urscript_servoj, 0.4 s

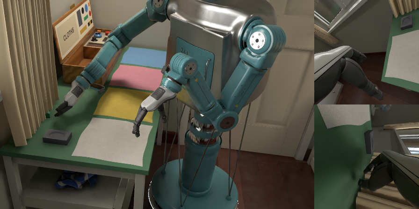R joints 28 49 -44 103 2 -41 3, 559 -305 749, 51 -45 -73, 70 71 5, 12, tips 15 28 124, 15 66 126, 6 43 74. L joints 19 -8 -22 135 -18 -110 10, 431 116 879, 0 0 -100, -100 0 0, 96, tips 15 12 123, 21 -106 124, 4 -106 125. Torso joints 251. Base. Camera 1007 787 1493, -57 -64 -52, -77 63 7
servoj([0.4843, 0.8500, -0.7676, 1.8063, 0.0354, -0.7215, 0.0506]) # right
rq_move(222) # right
set_thumb([0.015, 0.028, 0.124]) # right
set_index([0.015, 0.066, 0.126]) # right
set_middle([0.006, 0.043, 0.074]) # right
servoj([0.3343, -0.1416, -0.3829, 2.3499, -0.3138, -1.9184, 0.1748]) # left
rq_move(0) # left
set_thumb([0.015, 0.012, 0.123]) # left
set_index([0.021, -0.106, 0.124]) # left
set_middle([0.004, -0.106, 0.125]) # left
set_torso([0.251])
set_base([0.000, 0.000, 0.0000])

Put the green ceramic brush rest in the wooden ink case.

servoj([0.5440, 0.8929, -0.8488, 1.7329, 0.1146, -0.5904, -0.0696]) # right
rq_move(223) # right
set_thumb([0.015, 0.028, 0.125]) # right
set_index([0.015, 0.067, 0.126]) # right
set_base([0.000, 0.000, -0.0001])
